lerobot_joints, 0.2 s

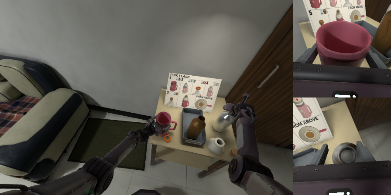R joints 29 16 25 50 -4 -43 0, 664 -540 226, 58 -27 -77, -43 -90 0, 68. L joints 23 -9 -19 30 -21 16 -13, 599 -88 139, 70 -64 -31, -68 -73 0, 105. Torso joints 915. Base. Camera 137 1 905, 67 4 -74, 5 -100 0
{"right_j1.pos": 29.0, "right_j2.pos": 15.6, "right_j3.pos": 24.6, "right_j4.pos": 50.2, "right_j5.pos": -3.9, "right_j6.pos": -42.5, "right_j7.pos": 0.5, "right_grip.pos": 61, "left_j1.pos": 22.9, "left_j2.pos": -8.6, "left_j3.pos": -19.5, "left_j4.pos": 29.8, "left_j5.pos": -21.2, "left_j6.pos": 15.8, "left_j7.pos": -13.0, "left_grip.pos": 96, "t1.pos": 915.4, "forward.pos": 0.0, "left.pos": 0.0, "turn_left.pos": 0.0}

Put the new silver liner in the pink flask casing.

{"right_j1.pos": 29.2, "right_j2.pos": 15.7, "right_j3.pos": 24.5, "right_j4.pos": 49.6, "right_j5.pos": -3.8, "right_j6.pos": -42.2, "right_j7.pos": 0.4, "right_grip.pos": 31, "left_j1.pos": 22.8, "left_j2.pos": -8.5, "left_j3.pos": -19.5, "left_j4.pos": 29.9, "left_j5.pos": -21.3, "left_j6.pos": 15.9, "left_j7.pos": -13.0, "left_grip.pos": 85, "t1.pos": 915.5, "forward.pos": 0.0, "left.pos": 0.0, "turn_left.pos": 0.0}
